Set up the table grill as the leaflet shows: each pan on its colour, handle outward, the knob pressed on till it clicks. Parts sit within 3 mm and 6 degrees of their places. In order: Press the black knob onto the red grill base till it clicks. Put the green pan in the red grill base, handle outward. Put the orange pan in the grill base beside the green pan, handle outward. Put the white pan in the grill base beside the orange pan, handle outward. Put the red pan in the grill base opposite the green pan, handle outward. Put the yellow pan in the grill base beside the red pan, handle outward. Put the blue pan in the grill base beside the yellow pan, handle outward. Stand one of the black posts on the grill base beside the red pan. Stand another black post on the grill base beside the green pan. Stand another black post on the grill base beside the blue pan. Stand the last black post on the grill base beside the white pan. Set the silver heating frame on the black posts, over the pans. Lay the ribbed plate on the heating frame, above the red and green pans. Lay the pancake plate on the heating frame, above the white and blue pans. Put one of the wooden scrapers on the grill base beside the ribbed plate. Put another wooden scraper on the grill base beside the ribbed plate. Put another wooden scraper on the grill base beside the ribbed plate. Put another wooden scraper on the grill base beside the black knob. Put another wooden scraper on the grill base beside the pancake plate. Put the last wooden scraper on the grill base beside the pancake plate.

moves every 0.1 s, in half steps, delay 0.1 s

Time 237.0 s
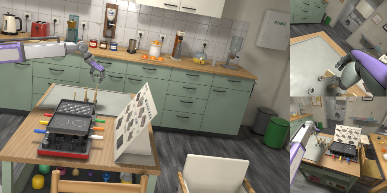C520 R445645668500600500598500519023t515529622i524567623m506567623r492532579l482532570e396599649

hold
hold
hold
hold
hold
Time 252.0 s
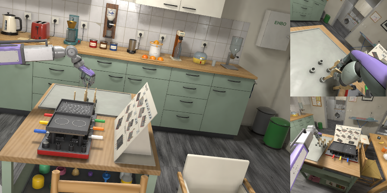C520 R433648652500600499598500517000t515539622i524555621m506554623r492528567l483531558e383602635

R526436445502512499500
R536454423500514500500
R544472408500516500500
R545490402500516500500
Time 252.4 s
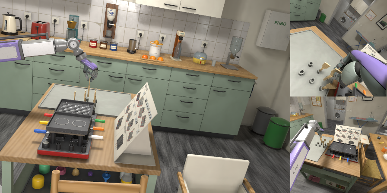C520 R439636642501600500599499510000t515539622i524554621m506554623r492528566l483531557e388592628

R542496399500512500500
R538502400500508500500
R533508407
R521518436
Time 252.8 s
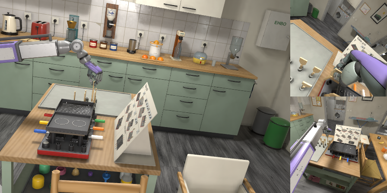C520 R448635621500600501600500501000t515539622i524554621m506554623r492528566l483531557e396591613

R511524464499502498500
R504516486
hold
hold
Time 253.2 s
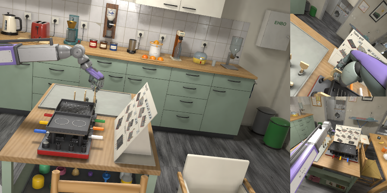C520 R452639612500600500600500500000t515539622i524554621m506554623r492528566l483531557e399594605

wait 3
R497498500
hold
R497498500
hold
hold
R499502498503488500500
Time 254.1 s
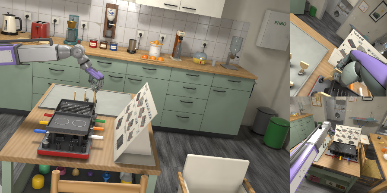C520 R451639612501600500600499500000t515539622i524554621m506554623r492528566l483531557e399594606

R499506498506478500500
R500510497504482499500
R499514498
R497518500
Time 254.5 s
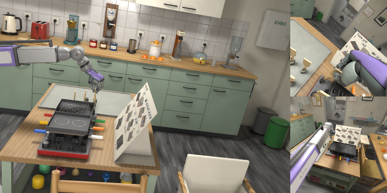C520 R452641612501600503599499511000t515539622i524554621m506554623r492528566l483531557e400596602

R497520500
R499522498m500497499r500501498
R500522497
R500520497
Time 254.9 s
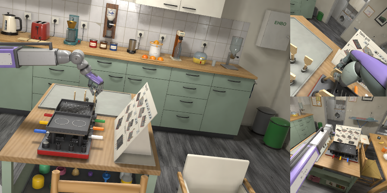C520 R452646612501600503599499511000t515539622i524554621m506554623r492528566l483531557e399600602

R499514498
R499508498
R499504498
R499502498
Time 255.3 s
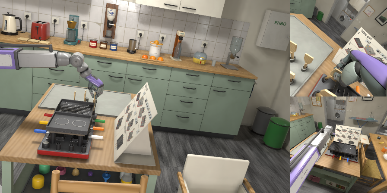C520 R452649612501600503599499511000t515539622i524554621m506554623r492529565l483531557e399603602

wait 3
Rt500506498i499497499m500498499
Rt500502500i500499500m500499500r500500499
Rt500499500i500501500m500501500r500500501l501500500
Rr499500500l499500500
Rt500499499i500501500r500500499l499500500
Rt500499500i500501501m500501500r500500499l500500501
Rt500497500i500503501m500503500l501500500
Rt500494500i500507501m500509500r500500503l501500502
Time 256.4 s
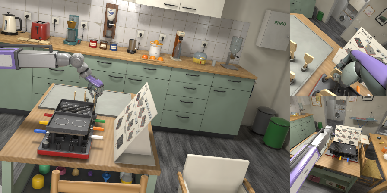C520 R452650612501600503599499511004t515536622i524556621m506555623r492529565l482531557e399603602

Rt500493500i500508501m500509500r500501507l501499506
Rt500496500r499501505l500501509
Rr499501503l500501506
Ri500502500r499501503l500501504
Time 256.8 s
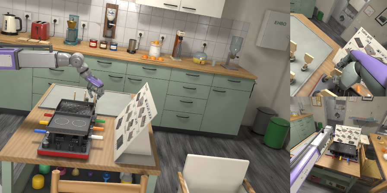C520 R452650612501600503599499511019t514530622i524564623m506564623r492530572l483530564e399603602

R499494498i500501500r500501503
R499476498r500501503l500501502
R497460503t501499500i500501500m500501500r500501503l500501502
R495456518t500498500i500502500m500502500l500501502
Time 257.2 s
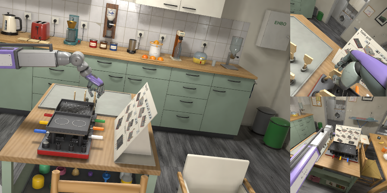C520 R452647612501600503599499511020t515530622i524565623m506565623r491531576l483531566e399602602

R493462541498498501500r500500502l500501504
R489476573498496501500t500499500i500501500
R489490597498496501500
R487502610497496500500
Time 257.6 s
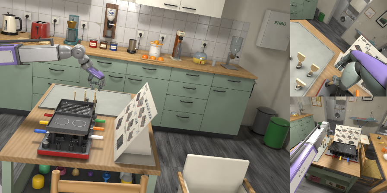C520 R450641623500600502599500513023t515529622i524567623m506567623r491531578l482532570e399595609

R485506611499494498500
R486512605500494500500
R488516593500496500500
R490522565500498500500
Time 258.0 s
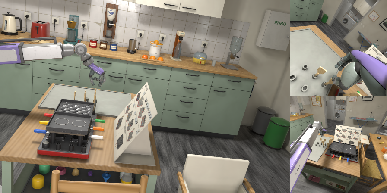C520 R448643647500600500599500516023t515529622i524567623m506567623r491531579l482532570e397596629

R494526532
R498518510
R498506501
hold
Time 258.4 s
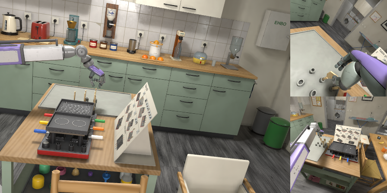C520 R447647653500600500599500517023t515529622i524567623m506567623r491531579l482532570e396601637

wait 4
R499496496
hold
hold
R499498498
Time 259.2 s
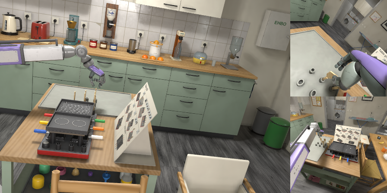C520 R447647653500600500599500517023t515529622i524567623m506567623r491531579l482532570e396601637

R499500498
R499510498500498500500
R499518498
R499522498
R499522498t500501500i500498500m500497500
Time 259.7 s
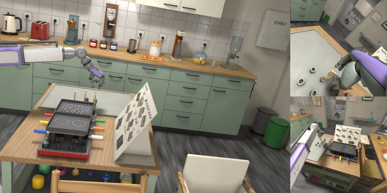C520 R447650653500600500598500518023t515529622i524567623m506567623r491531579l482532570e397602637

R499522498t500502500r500500499
R499520498t501507498i500496499m500496498r500499497l500500498
R499514498t500502500i500499500m500499500r500500499l500500501
R499508498t500503499i500498499m500498499r500500499l500500501
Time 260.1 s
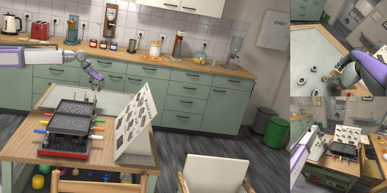C520 R447655653500600500598500518016t515532621i524563623m506563622r491531577l482532569e397607637

Rt500505499i499497500m500497500r500499496l501499498
Rt500499501i500501500m500501500r499500500l500500501
Ri500501501m500500501r500500501l500501502
Rt500500502i501498500m500497501l500501503
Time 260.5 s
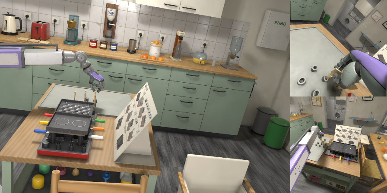C520 R447656653500600500598500518013t515534621i523563623m506562622r491531577l482531569e397608637

Rt500504500i500495499
Rt500505500i500494499m500494500
Rt500505500i500496499m500494500
Rt500504500m500494500
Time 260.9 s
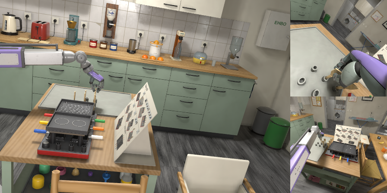C520 R447656653500600500598500518006t515537622i524558622m506557623r491531579l482532570e397608637

Rt500504500i500497499m500495500
Rt499500500i500501501m500499500
Rt500501499i500506501m500498499
Rt500506498i499504501m499496498r500500498l500500499
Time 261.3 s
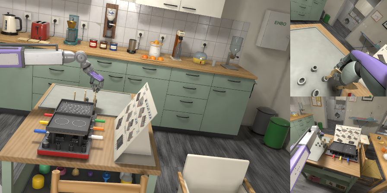C520 R447656653500600500598500518003t515538623i524557622m507554624r491531579l482532570e397608637

Rt501510496i499500500m499494497r500499496l501499497
Rl502499496
Rr500499496l502499496
Rm500494498r500499496l502500496
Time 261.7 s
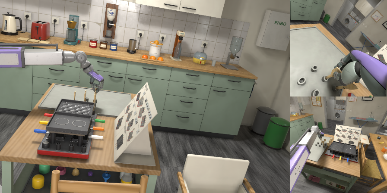C520 R447656653500600500598500518001t516540621i523561622m506553623r492530575l483531566e397608637

Rr500499496l501499496
Rr500499496l501499496
Rt500508497r500499496l501499496
R497494497r500499496
R497478497t499508497r500499496
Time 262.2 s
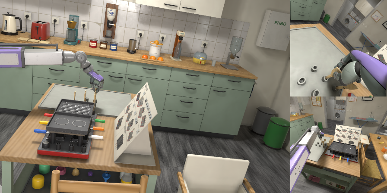C520 R447656653500600500598500518001t516540622i523560622m507552624r492529571l484530561e397608637

R499458498r500499496l500501499
R499442498
R499432496
R498418491
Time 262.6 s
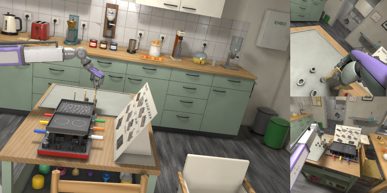C520 R447648653500600500598500518001t516540622i523560622m507552624r492528568l484530559e397602637

R497408484500498500500
R496400471
R494400457500498500500
R491408438500496500500
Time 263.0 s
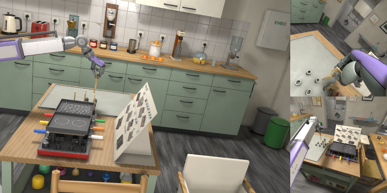C520 R447630650500600500598500519001t516540622i523560622m507552624r492528567l484531558e397586634

R491420423500496500500
R489438409500496500500
R488452399500494500500
R487468394500494500500
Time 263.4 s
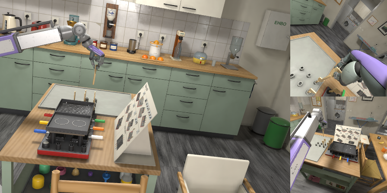C520 R445613635500600500598500521001t516540622i523560622m507552624r492528567l484531558e395571620

R486478390500494500500
R485488388500494503500t499507498m499494497r500501498l500501500
R485494388498494501500
R486498390500494500500
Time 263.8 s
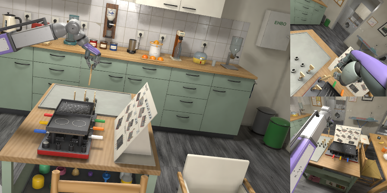C520 R442608612500600500597500526001t516540622i523560622m506552624r492528567l483531558e393567599

R486498390500494500500r500500497
R488498389500494500500
R488498389500494500500
R485498388498494501500
